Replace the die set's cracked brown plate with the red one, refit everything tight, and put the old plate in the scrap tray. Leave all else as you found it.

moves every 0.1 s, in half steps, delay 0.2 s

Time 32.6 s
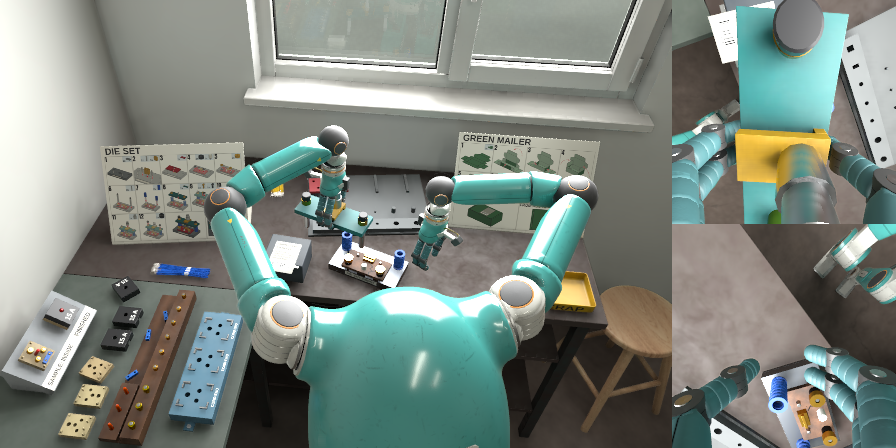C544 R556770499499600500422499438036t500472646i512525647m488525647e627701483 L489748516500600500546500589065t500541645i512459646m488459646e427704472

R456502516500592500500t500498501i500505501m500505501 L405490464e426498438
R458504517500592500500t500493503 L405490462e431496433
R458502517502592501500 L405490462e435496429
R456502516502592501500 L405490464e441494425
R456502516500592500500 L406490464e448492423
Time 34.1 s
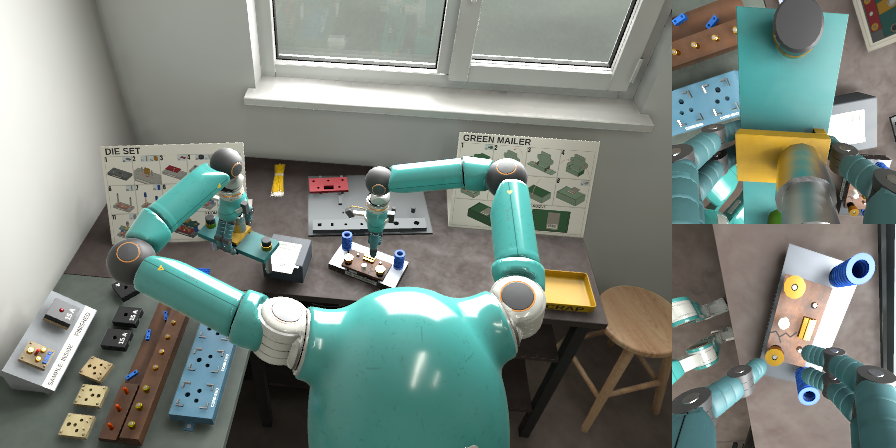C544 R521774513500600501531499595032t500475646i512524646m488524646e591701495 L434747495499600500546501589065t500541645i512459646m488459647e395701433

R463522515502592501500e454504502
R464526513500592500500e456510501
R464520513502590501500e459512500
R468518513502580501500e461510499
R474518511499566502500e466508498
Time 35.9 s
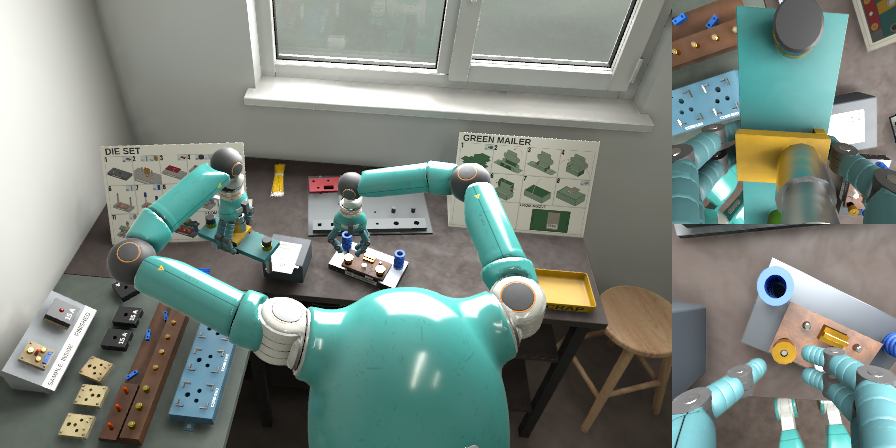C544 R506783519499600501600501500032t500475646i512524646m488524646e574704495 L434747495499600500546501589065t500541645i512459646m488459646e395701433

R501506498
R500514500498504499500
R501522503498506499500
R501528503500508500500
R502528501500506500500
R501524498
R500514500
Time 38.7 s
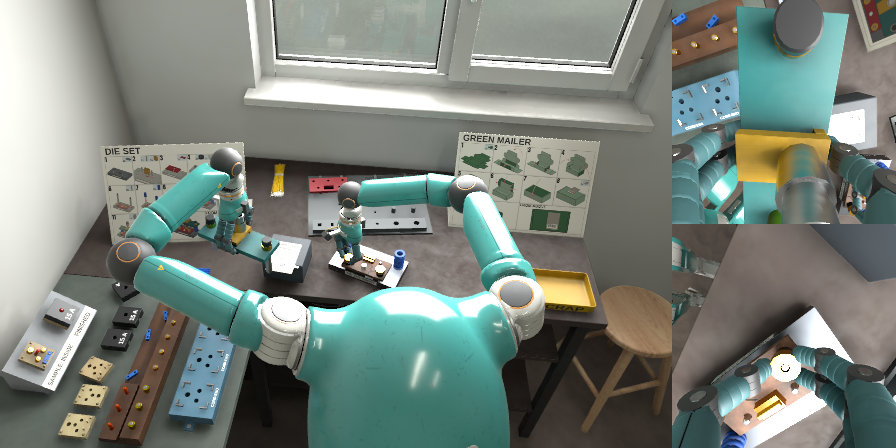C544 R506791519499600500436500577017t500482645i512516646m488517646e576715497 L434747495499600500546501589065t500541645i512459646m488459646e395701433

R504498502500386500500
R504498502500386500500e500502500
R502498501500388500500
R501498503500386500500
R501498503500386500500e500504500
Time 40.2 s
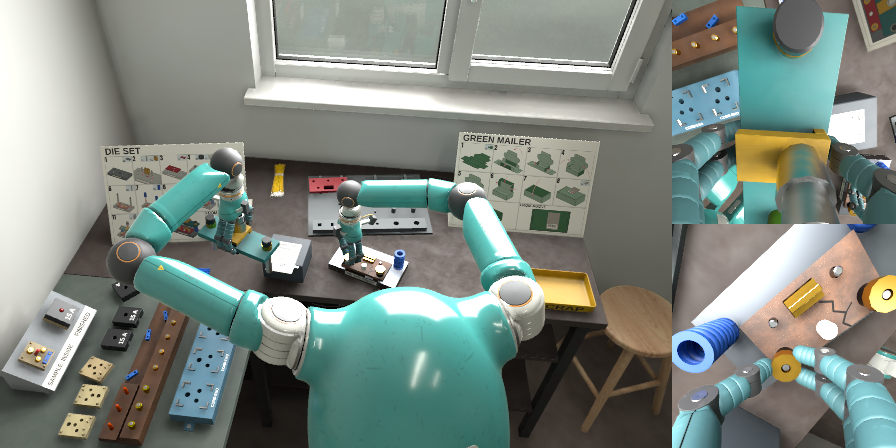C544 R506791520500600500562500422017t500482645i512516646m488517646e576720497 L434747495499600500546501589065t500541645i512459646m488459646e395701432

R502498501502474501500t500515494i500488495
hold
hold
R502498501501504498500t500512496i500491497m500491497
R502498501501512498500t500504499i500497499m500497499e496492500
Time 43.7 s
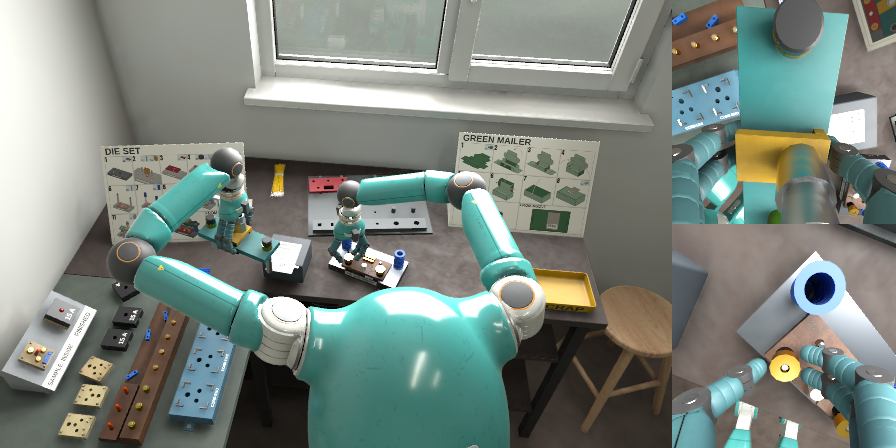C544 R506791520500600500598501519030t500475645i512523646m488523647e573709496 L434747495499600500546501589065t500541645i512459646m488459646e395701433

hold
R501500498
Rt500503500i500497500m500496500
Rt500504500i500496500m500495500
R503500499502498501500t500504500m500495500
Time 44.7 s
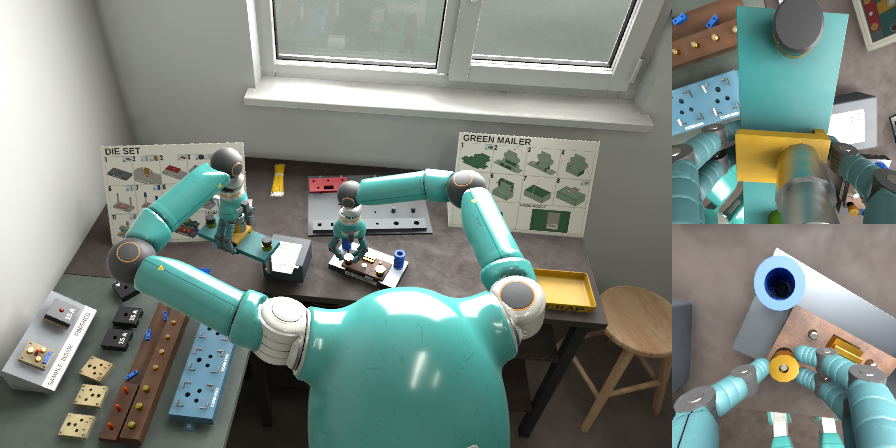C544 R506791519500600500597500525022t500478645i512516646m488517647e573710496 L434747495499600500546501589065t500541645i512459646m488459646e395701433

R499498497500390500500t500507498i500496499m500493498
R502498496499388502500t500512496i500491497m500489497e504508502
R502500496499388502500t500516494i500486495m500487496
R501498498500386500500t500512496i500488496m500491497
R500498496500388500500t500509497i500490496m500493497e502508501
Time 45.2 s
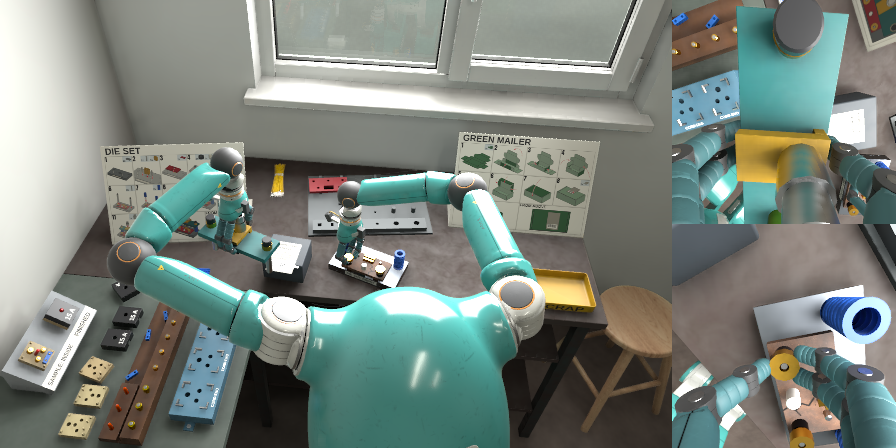C544 R506791519499600500540500592017t500481645i512516647m488514646e575712497 L434747495499600500546501589065t500541645i512459646m488459646e395701432

R502498496500386500500t500510496i500489496m500492497
R502498496499386502500t500512495i500488495m500490496
R502498496499386502500t500513495i500486495m500489496e504506502
R502498496500388500500
R502498494500388500500
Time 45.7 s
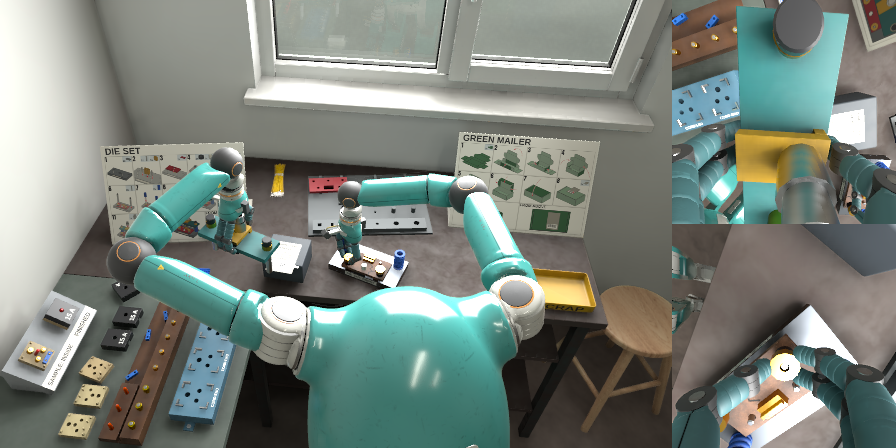C544 R506791519499600500441499581017t500481645i512516647m488514647e576715497 L434747495499600500546501589065t500541645i512459646m488459646e395701433

R504498495500386500500e504504502
R503498497498388499500
R503498497498386499500
R503498497500388500500e502504501
R505498498500386500500
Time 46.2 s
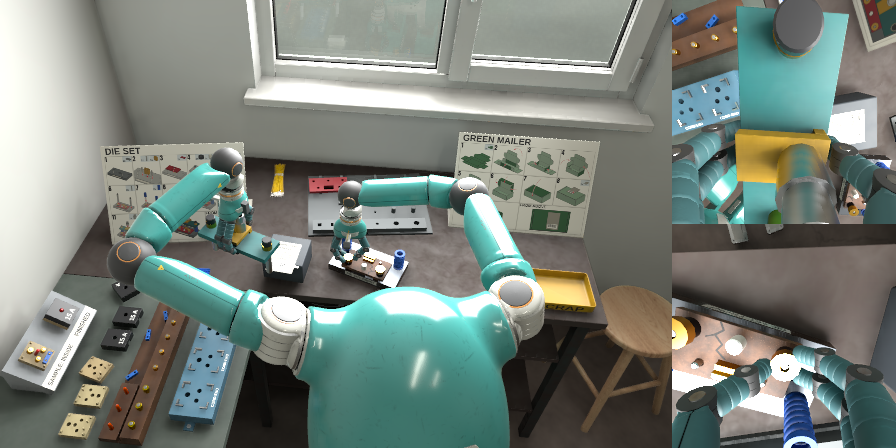C544 R506790519499600500402499480017t500481645i512516646m488515647e576717497 L434747495499600500546501589065t500541645i512459646m488459646e395701433

R505498498500388500500
R505498498500386500500e500500500
R505498498500388500500
R504498500501388498500
R504498500500386500500
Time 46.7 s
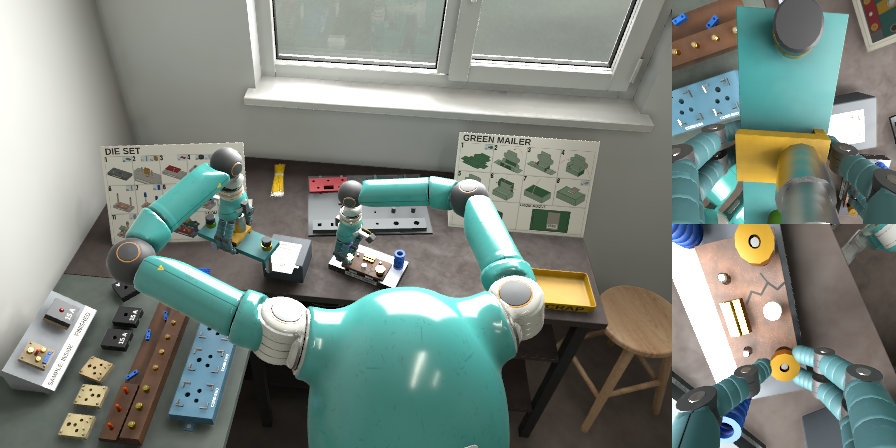C544 R506790519499600500468499405017t500481645i512515646m488514647e576718497 L434747495499600500546501589065t500541645i512459646m488459647e395701432

R504498500500386500500e500502500
R504498502500388500500
R504498502502388501500
R504498502502388501500e502500501
R502498501502394501500
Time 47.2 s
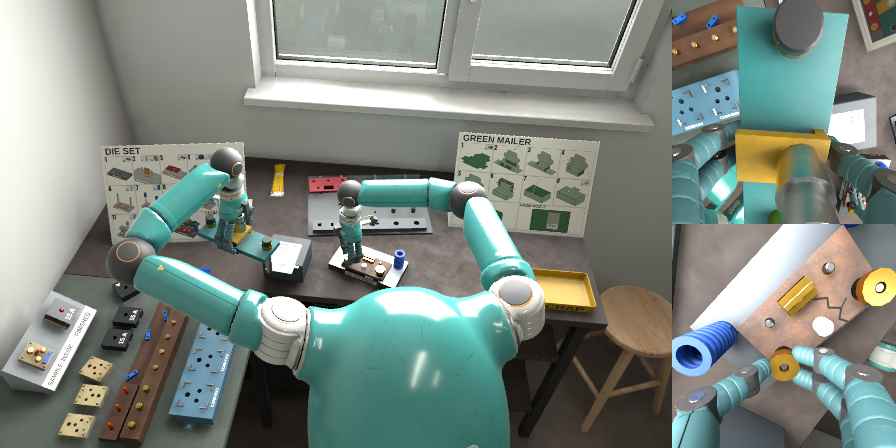C544 R506790519499600499557500418017t500481645i512515646m488514647e576720497 L434747495499600500546501589065t500541645i512459646m488459646e395701433

R502498501500432500500
R502498501500476500500
hold
hold
Rt500507498i500493498m500494498
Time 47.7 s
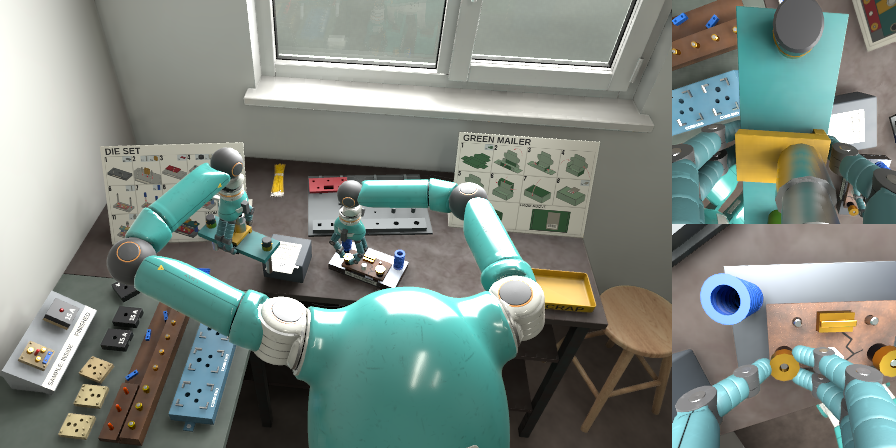C544 R506790519499600499590500456017t500481645i512515646m488514647e576720497 L434747495499600500546501589065t500541645i512459646m488459646e395701433

R501500503500512500500t500500499i500499500m500499500
R501500503500550500500t500499500i500501500m500502500
R504500502501588498500t500497500i500503500m500503500e500492500
R504500502501608498500t500497500i500504499m500503499
R503500499500614500500t500497500
R503498499502614501500t500499500m500501500e504494500
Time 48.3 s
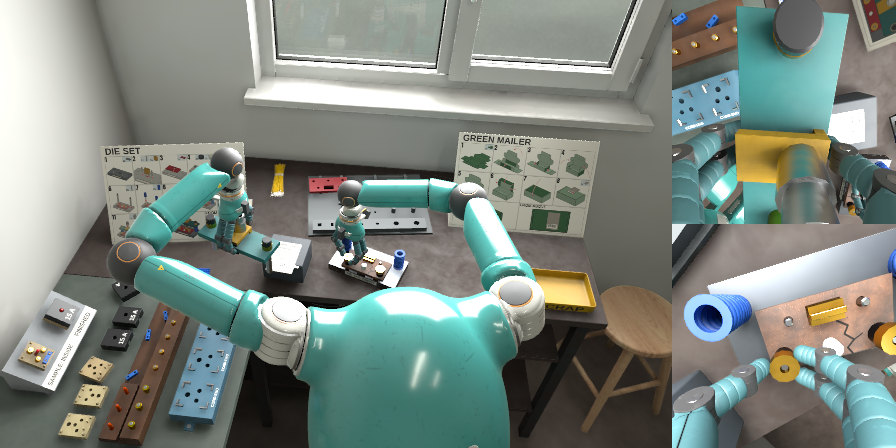C544 R506790520500600500563500422023t500478645i512518647m488518647e576719497 L434747495499600500546501589065t500541645i512459646m488459646e395701433

R503498499500612500500t500501500
R503498497500612500500e500492500
R503500497500612500500
R502498496500614500500
R502500496500614500500m500499499e500492500
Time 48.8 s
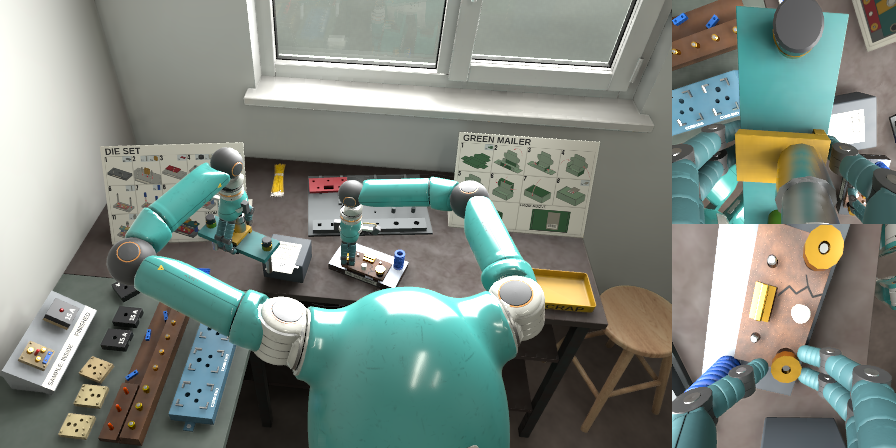C544 R507790520499600500465500406026t500477645i512520646m488521647e577718497 L434747495499600500546501589065t500541645i512459646m488459646e395701433

R502500496500612500500i500502500m500501499
R501498498500614500500m500503499
R502500496498614499500e498492499
R500500496498612499500
R499498497500612500500t500499500
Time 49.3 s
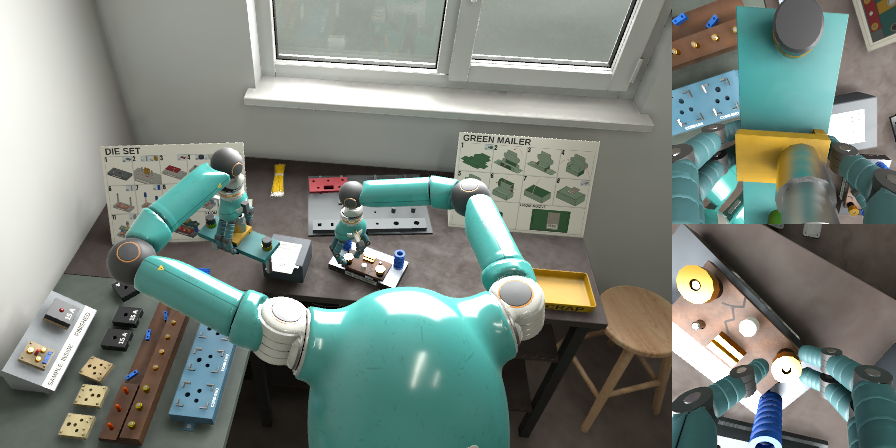C544 R507790519499600500401499484028t500478645i512522646m488522646e577716497 L434747495499600500546501589065t500541645i512459646m488459646e395701433

R499498497500612500500e498492499
R499498497500614500500m500500501
R498498499501614498500i500501501
R498500499501612498500e492492499
R498500499500612500500
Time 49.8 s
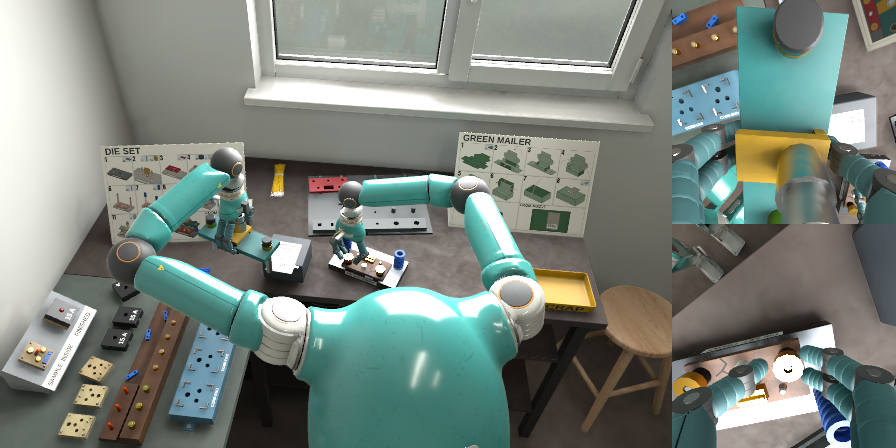C544 R506790518499600500436500577029t500477645i512522646m488523647e576715497 L434747495499600500546501589065t500541645i512459646m488459646e395701433

R498498499500612500500e496488498
R500500500500614500500
R499498502500614500500
R499500502500614500500e494488498
R499500502500614500500
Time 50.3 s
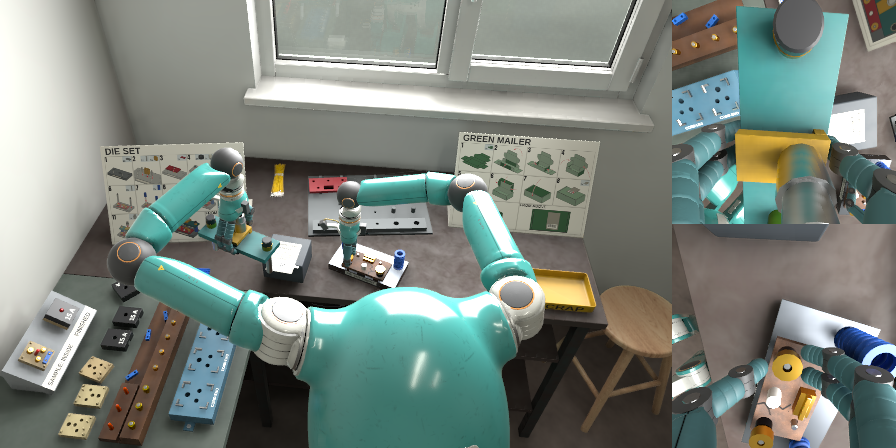C544 R505790519500600500533500594030t500477645i512523647m488523647e574713497 L434747495499600500546501589065t500541645i512459646m488459646e395701433

R500498500501612498500t500499501
R502500501501612498500e494488498
R502498501500606500500
R502498501500566500500
hold
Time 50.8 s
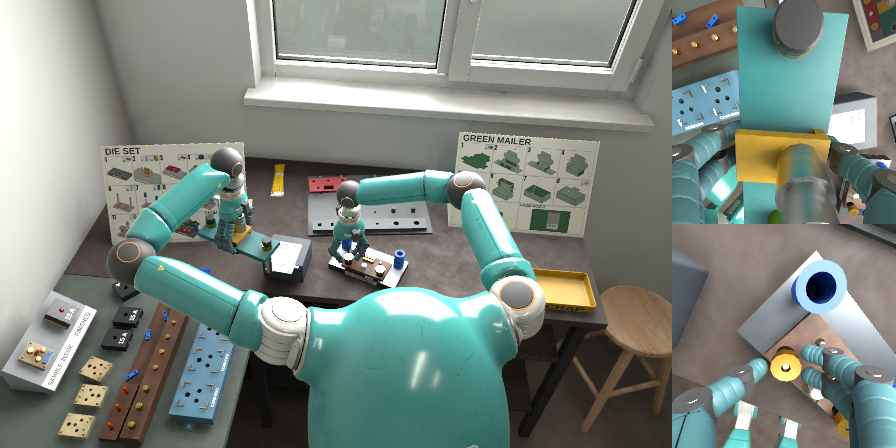C544 R505790519500600500599500511031t500476646i512523647m488523647e573709496 L434747495499600500546501589065t500541645i512459646m488459647e395701433

hold
hold
Rt500506500i500494500m500494500
R503500499
R503500499502492501500t500506500i500494500m500494500
R503500499502480501500t500501499i500494499m500494499
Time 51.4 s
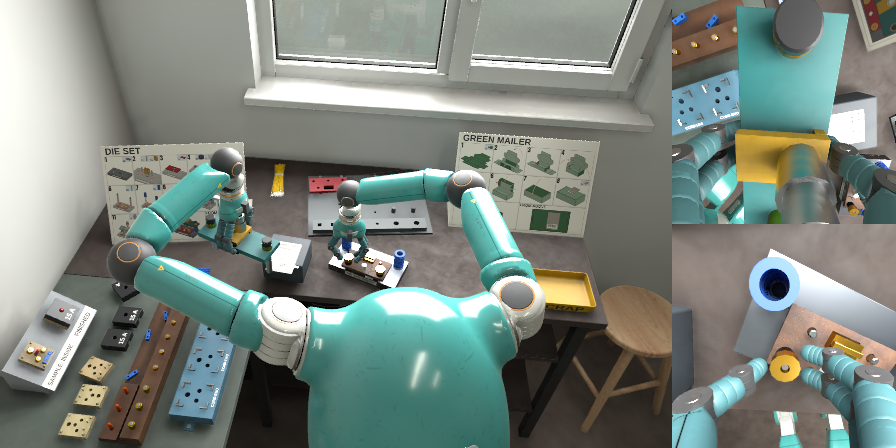C544 R505790520500600500600500500025t500478646i512521647m488521647e573709496 L434747495499600500546501589065t500541645i512459646m488459646e395701433

R501500498500450500500i500494499m500499499
R501500498500420500500t500509497i500495498m500496498e497506501
R499498497500400500500t500515495i500492497m500492497
R500498496500392500500t500519493i500489496m500488496
R502498496500388500500e504508502
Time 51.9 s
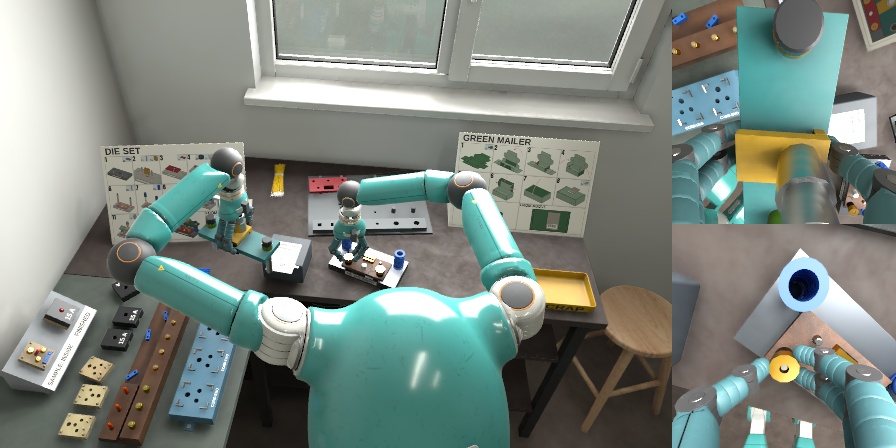C544 R506790519500600500590500543018t500481646i512516647m488517646e574711496 L434747495499600500546501589065t500541645i512459646m488459646e395701433

R503498497499386502500i500488495m500487495
R503498497499388502500
R503498497500386500500e504506502
R503498499500386500500
R503498499500386500500
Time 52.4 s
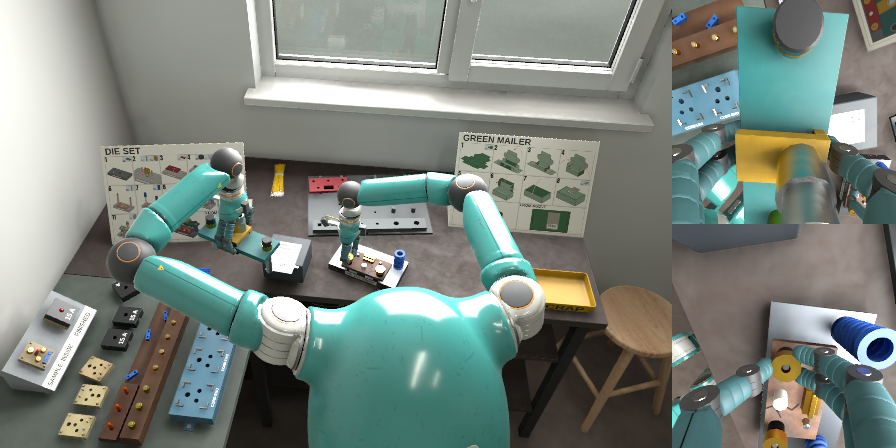C544 R506790519499600500510500600017t500483645i512516646m488517646e575713497 L434747495499600500546501589065t500541645i512459646m488459646e395701433

R503498499500388500500e504504500
R503498499500388500500
R503498499500386500500
R503498499499388502500e506504501
R503498499499388502500
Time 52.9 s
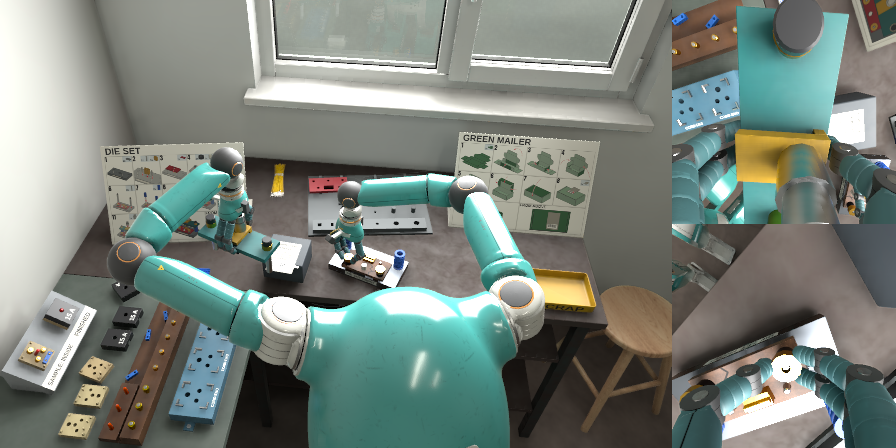C544 R506790519500600500419500558017t500483645i512516646m488517646e576716497 L434747495499600500546501589065t500541645i512459646m488459647e395701433

R503498499500386500500
R503498499500386500500e500502500
R503498499500386500500
R503498499500388500500
R503498499500386500500
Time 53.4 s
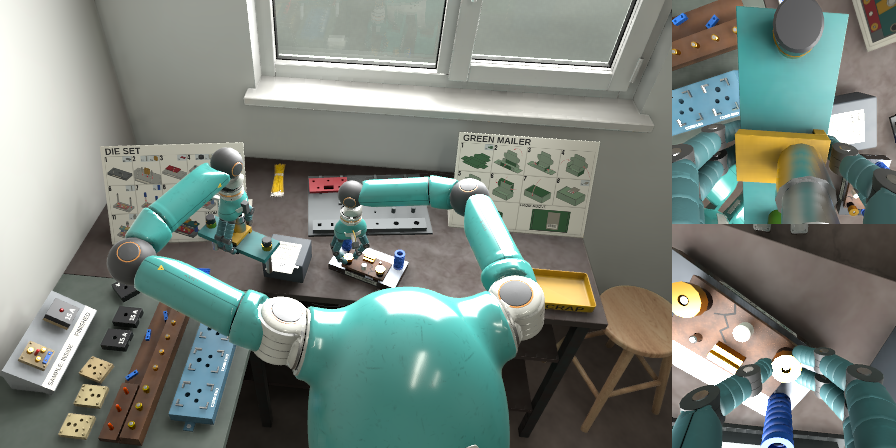C544 R506790519499600500409499459017t500483645i512516646m488517646e576717497 L434747495499600500546501589065t500541645i512459646m488459646e395701433

R501498498500386500500e500502500
R501498498500386500500
R501498498500388500500
R501498498500388500500e498502499
R501498498502386501500
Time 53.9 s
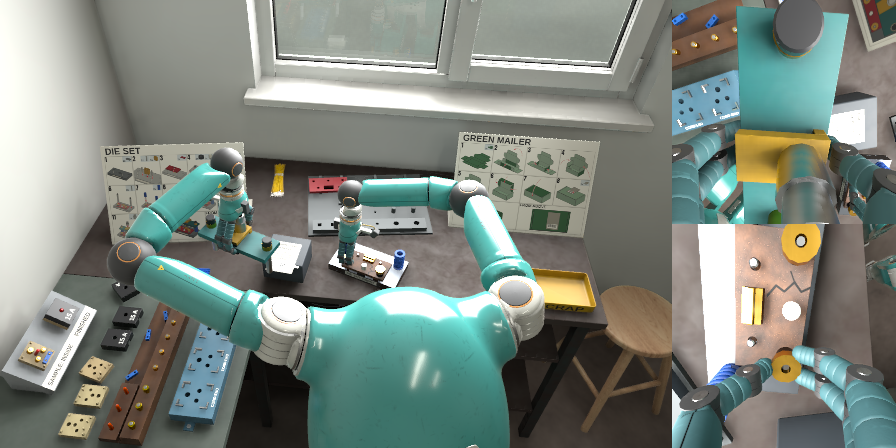C544 R506790520499600500488500401017t500483645i512516646m488517646e576719497 L434747495499600500546501589065t500541645i512459646m488459646e395701433

R501498498502386501500
R501498498500388500500e500500500
R501498498500396500500
R503498499500434500500
R503498499500474500500
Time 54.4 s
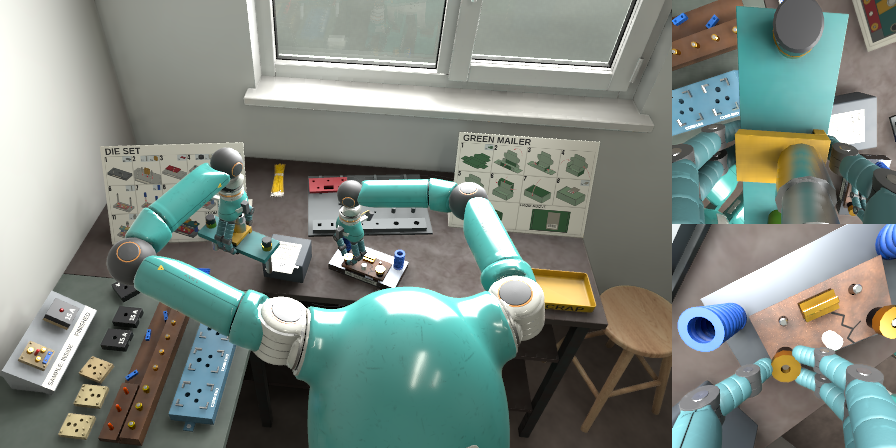C544 R506790520499600500580500439017t500483645i512516646m488517646e576719497 L434748495499600500546501589065t500541645i512459646m488459646e395701433

hold
hold
R503498499500502500500t500512496i500491497m500490497
R503498499500512500500t500504499i500497499m500497499
R503498499500550500500t500499500i500501500m500501500
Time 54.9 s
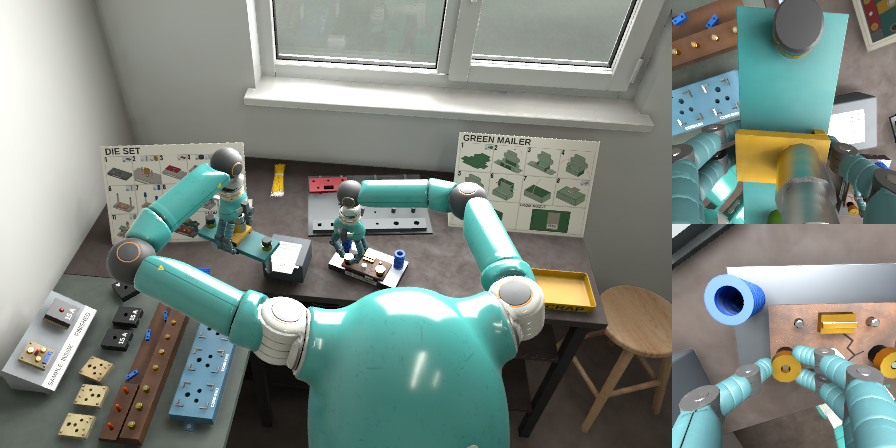C544 R506790520499600500590500457017t500482645i512516646m488517646e576720497 L434747495499600500546501589065t500541645i512459646m488459646e395701433

R504498502500588500500t500498500i500502500m500502500e500494500
R504498500500606500500t500497500i500503500m500503500
R503498499500612500500t500497500i500504500m500504500
R503500499500612500500t500497499i500505500m500504500e500494500
R503500499500614500500m500502500
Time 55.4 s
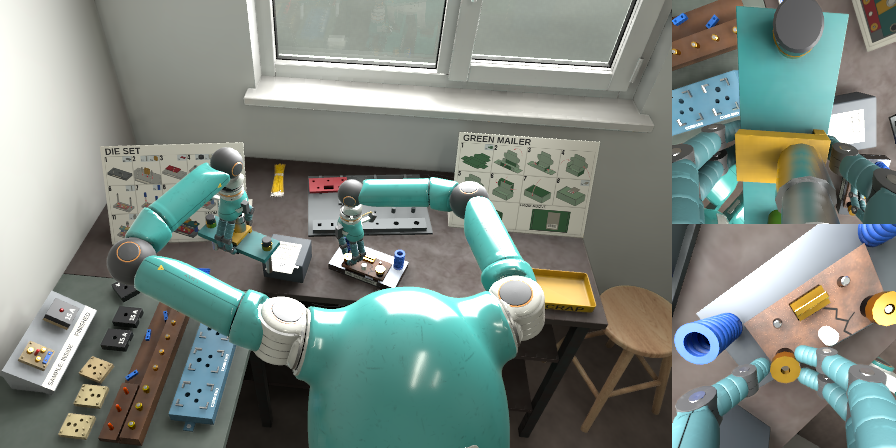C544 R506790520499600500537500407025t500478646i512519646m488520647e577719497 L434747495499600500546501589065t500541645i512459646m488459647e395701433

R503498497500614500500m500501500
R503500497500614500500e500492500
R502498496500612500500
R502498496500612500500
R502500496498614499500e496492500
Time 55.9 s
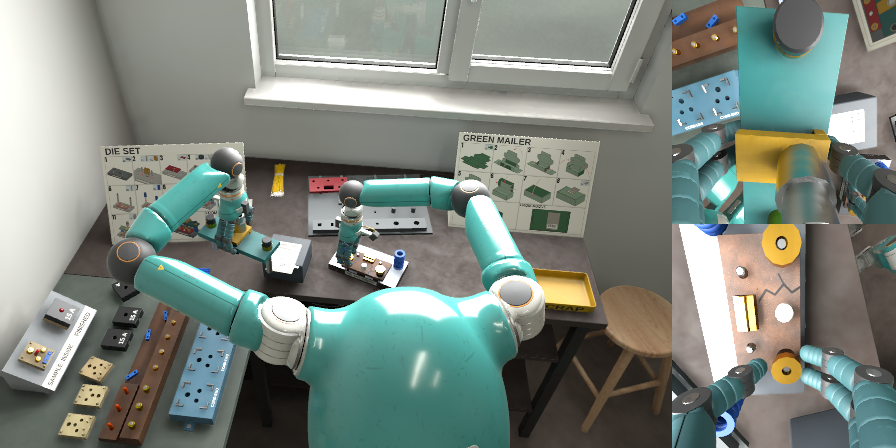C544 R507790519499600500438500421030t500476645i512523647m488523647e577717497 L434747495499600500546501589065t500541645i512459646m488459646e395701433

R501500498498612499500
R499498497500612500500
R500498496500614500500
R499498497500614500500e498492499
R499500497500612500500
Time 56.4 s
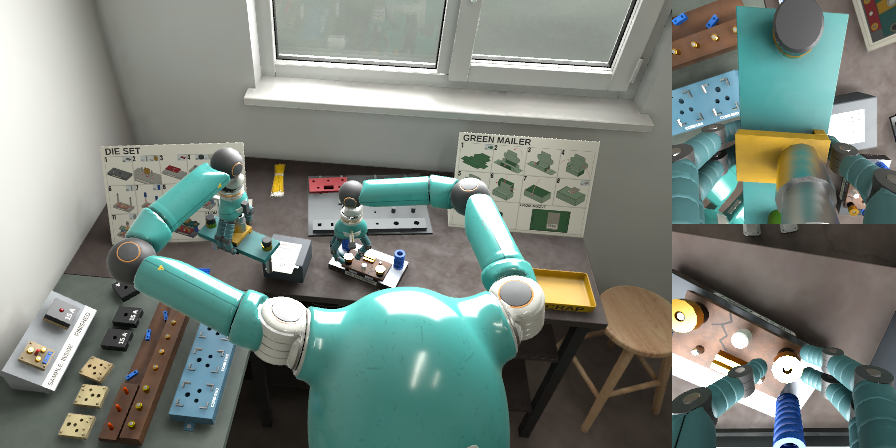C544 R506790519499600500401499514030t500476645i512523647m488523647e577716497 L434747495499600500546501589065t500541645i512459646m488459646e395701433

R499498497500614500500
R499500497500612500500e494490499
R498500499500612500500
R498498499500612500500
R500498500500614500500e494490499
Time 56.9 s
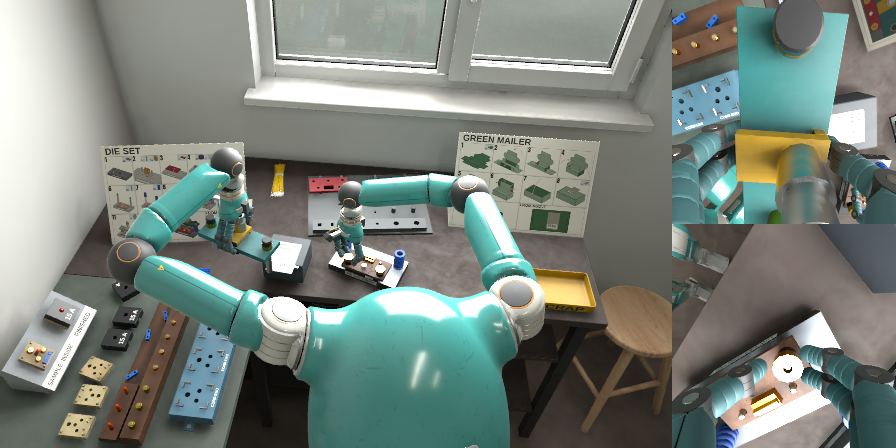C544 R506790519499600500462500592030t500476645i512523647m488523647e576714497 L434747495499600500546501589065t500541645i512459646m488459647e395701433

R499498502500612500500
R499498502500612500500
R500500500500612500500e492490499
R500500500500612500500
R499498502500612500500
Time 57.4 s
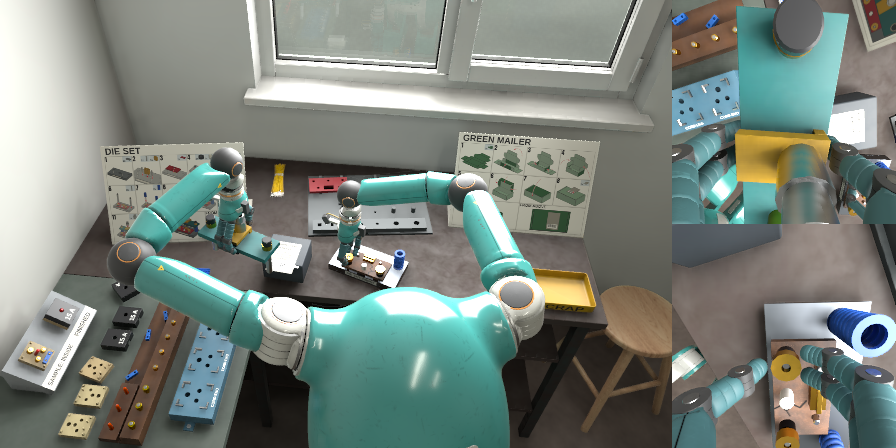C544 R505790519499600500561500580030t500476645i512523647m488523647e574712497 L434747495499600500546501589065t500541645i512459646m488459646e395701433

R501500503500614500500e494488498
R502500501500606500500
R503498499500568500500
hold
R500498500500504500500
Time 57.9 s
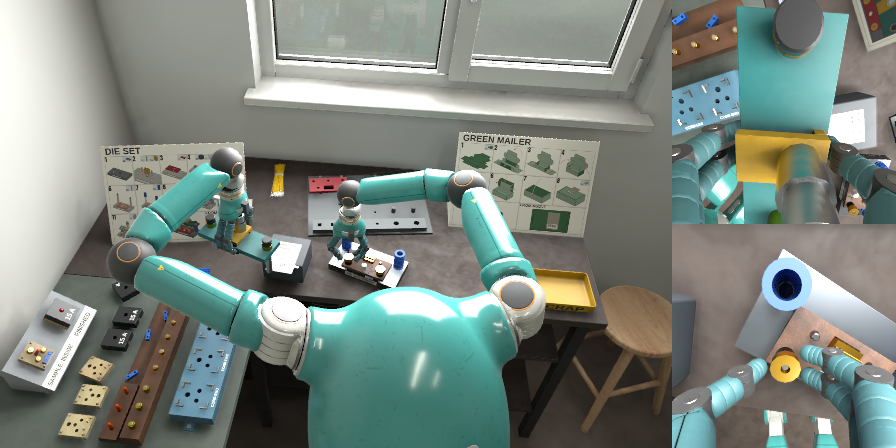C544 R505790519499600500600501501030t500476645i512523647m488523647e573709496 L434747495499600500546501589065t500541645i512459646m488459646e395701433

hold
hold
R503500499t500503500i500496500m500496500
R503500499500498500500t500504500i500495500m500495500
R503500499500492500500t500504500i500495500m500495500
R501500498500480500500t500504500i500495500m500495500
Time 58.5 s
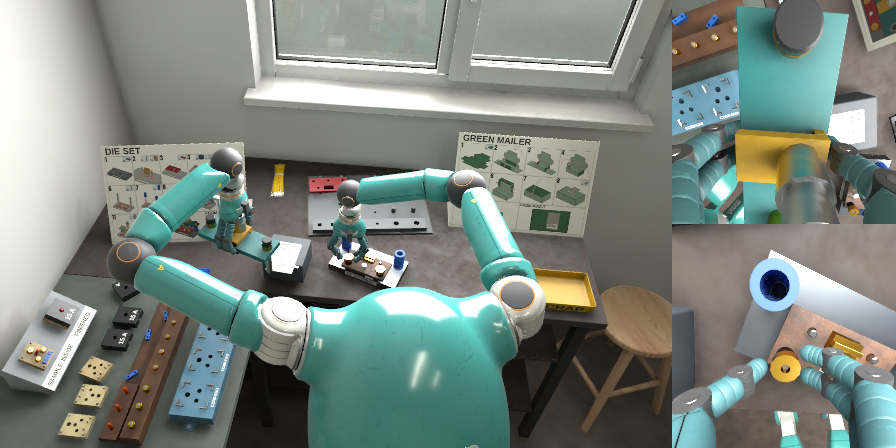C544 R506790520499600500600501500027t500477645i512521647m488521647e573709496 L434747495499600500546501589065t500541645i512459646m488459647e395701433

R501500498500450500500t500499500i500495500m500495500
R502498496500420500500i500498500m500499500e502504501
R501498498500400500500t500506498i500496498m500496498
R499498497500390500500t500513496i500493497m500493497
R500500496499388502500t500516494i500491496m500490496e504508502
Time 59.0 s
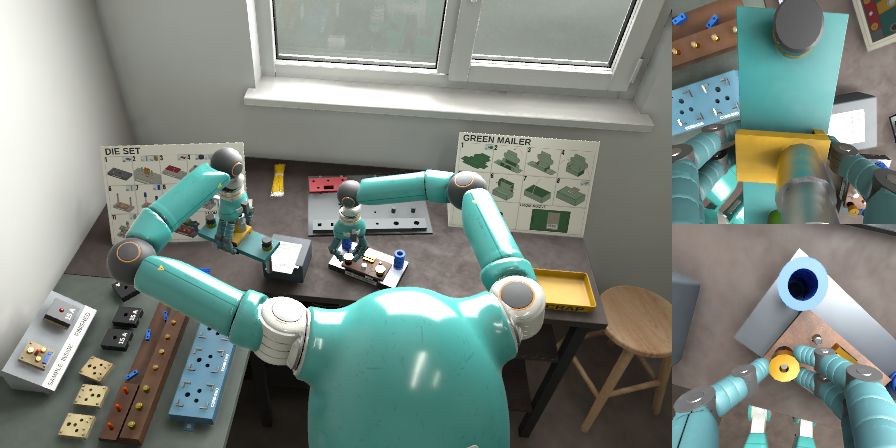C544 R506790519500600500590500543021t500478645i512516647m488517647e574711496 L434747495499600500546501589065t500541645i512459646m488459646e395701433

R502500496499386502500t500511496i500493497m500491497
R502500496500386500500
R502498496500386500500e502506501
R503498497499388502500t500511496i500491497
R503500497499388502500t500513496i500490497m500489496
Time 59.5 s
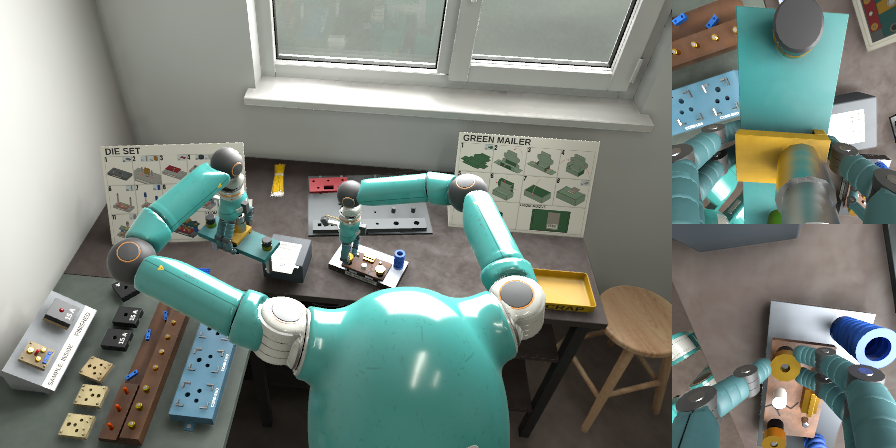C544 R506790519500600500509500600019t500481645i512517646m488517647e575713497 L434747495499600500546501589065t500541645i512459646m488459646e395701433

R503500497500386500500t500514494i500489496m500487495e502504501
R503498497500388500500t500514494i500488496
R503498497500386500500m500486495
R503498499500386500500
R503498499500388500500e502504501
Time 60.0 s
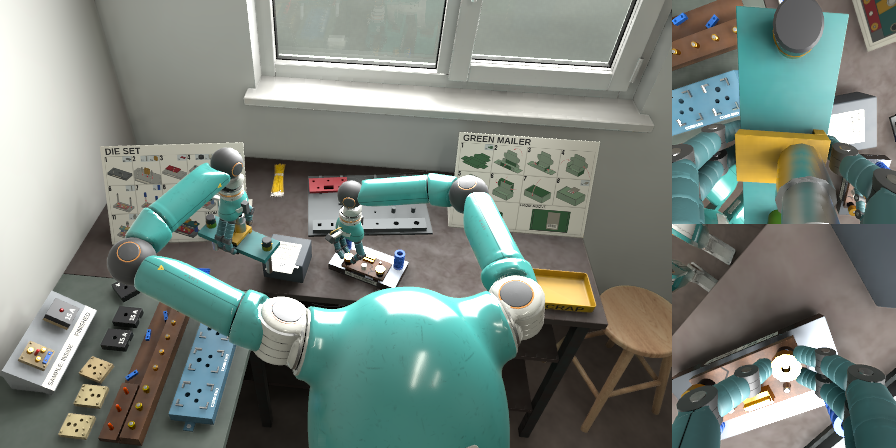C544 R506790519500600500413500549018t500482645i512516646m488518647e576715497 L434747495499600500546501589065t500541645i512459646m488459646e395701433

R503498499500388500500
R503498499500386500500
R503498499500388500500e500502500
R503498499500386500500
R503498499500388500500
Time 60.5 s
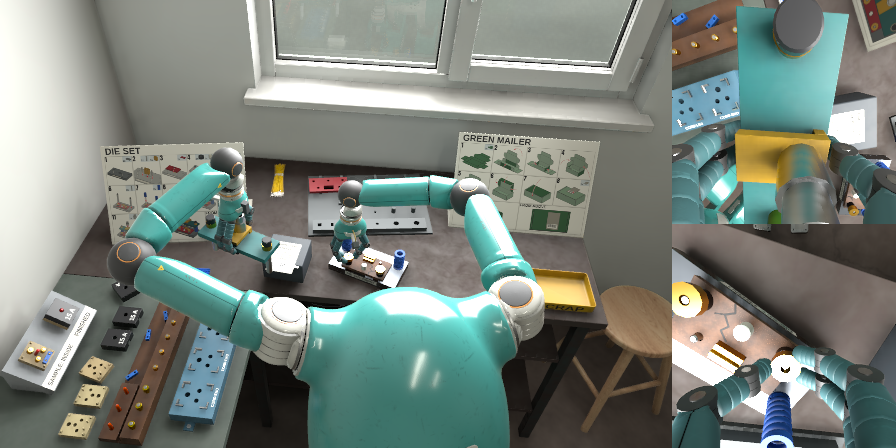C544 R506790519499600500409499459018t500482645i512516646m488517647e577717497 L434747495499600500546501589065t500541645i512459646m488459646e395701433

R503500499500388500500e500504500
R502498501500388500500
R502498501500386500500
R502498501500386500500e500504500
R502498501500388500500t500513495i500491497m500488496
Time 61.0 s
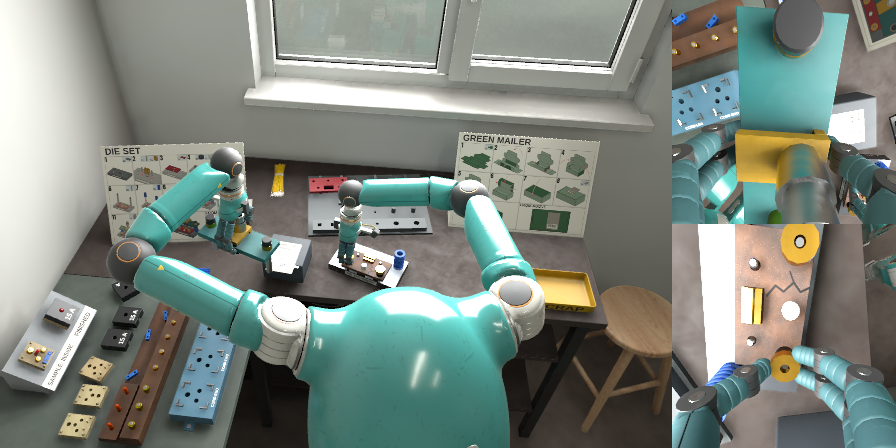C544 R506790520499600500489499401018t500481645i512515646m488517647e577719497 L434747495499600500546501589065t500541645i512459646m488459647e395701433

R501498498502388501500t500515494i500490496m500487495e500498500
R501498498502388501500
R501498498500394500500t500512496i500492497m500489496 Li500540489m500541488
R501498498500432500500t500514495i500491497m500488496
Rt500513495i500492497m500489496
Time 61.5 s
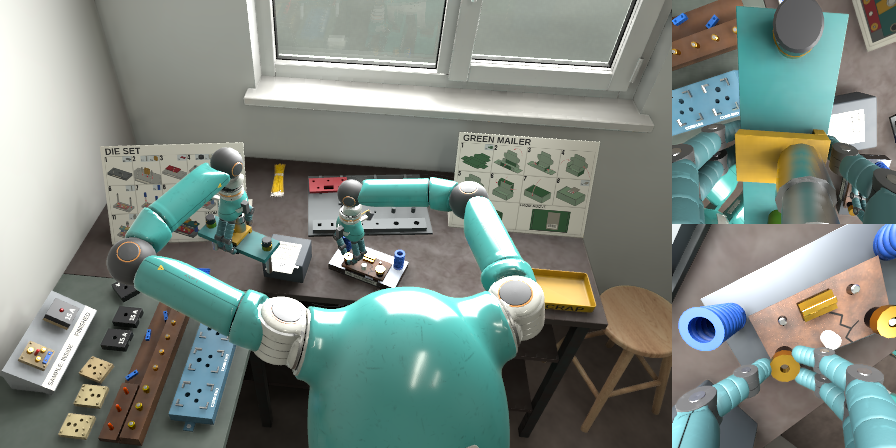C544 R506790520499600500580500440018t500481645i512515646m488517646e576720497 L434747495499600500546501589065t500541645i512459646m488459646e395701433

R503500499500496500500t500510496i500494498m500491497
hold
hold
R500498500500502500500t500509497i500495498m500493497
R500498500500510500500t500503499i500498499m500498499
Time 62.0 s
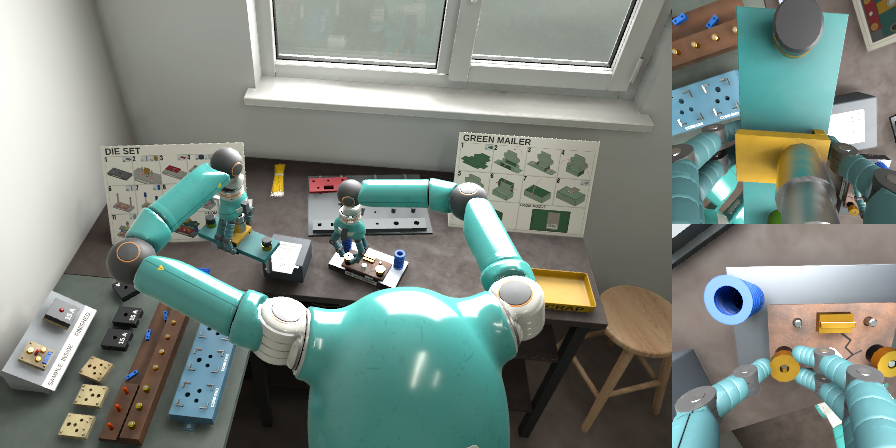C544 R506790520500600500590500457019t500480645i512515646m488517646e576720497 L434747495499600500546501589065t500541645i512459646m488459646e395701433

R502500501502548501500t500499500i500501500m500501500e500492500
R502500501502588501500t500498500i500502500m500502500
R503498499500608500500t500496500i500504500m500502500
R503500499500612500500m500502500e502498501
R503500499500614500500
